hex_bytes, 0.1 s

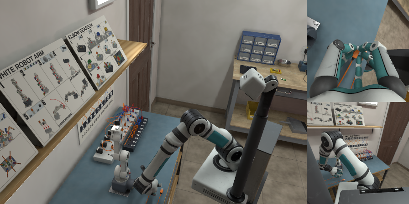R 56 1225 1049, 25 73 64, 81 21 -55, 19, tips 0 -19 144, 16 -5 143, 9 13 143, -8 16 144, -18 -9 144. Base. Camera 1289, 3 53 85, 100 -5 0

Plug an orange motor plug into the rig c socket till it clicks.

8147F180D800800800E40800800800800800800800800800800800800800800800800800800
